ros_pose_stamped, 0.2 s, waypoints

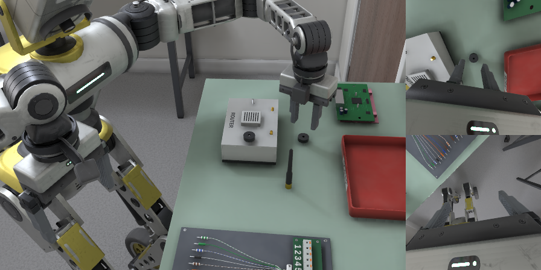R 301 -221 213, 0 0 -100, 0 -100 0, 110. L 440 295 63, 0 0 -100, 100 -2 0, 38. Base. Camera 733 -459 725, -46 60 -66, 82 56 -7
right_pose: {position: {x: 0.3011, y: -0.2210, z: 0.2126}, orientation: {x: -1.000, y: 0.000, z: 0.000, w: 0.000}}
right_gripper: {position: 0.1100}
left_pose: {position: {x: 0.4395, y: 0.2951, z: 0.0634}, orientation: {x: 0.713, y: 0.701, z: 0.001, w: 0.001}}
left_gripper: {position: 0.0383}
base: {forward: 0.0000, left: 0.0000, turn_left: 0.000}

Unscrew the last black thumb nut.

right_pose: {position: {x: 0.3010, y: -0.2210, z: 0.2126}, orientation: {x: -1.000, y: 0.000, z: 0.000, w: 0.000}}
left_pose: {position: {x: 0.4332, y: 0.2856, z: 0.0894}, orientation: {x: 0.848, y: 0.530, z: 0.001, w: 0.001}}
base: {forward: 0.0000, left: -0.0001, turn_left: 0.000}
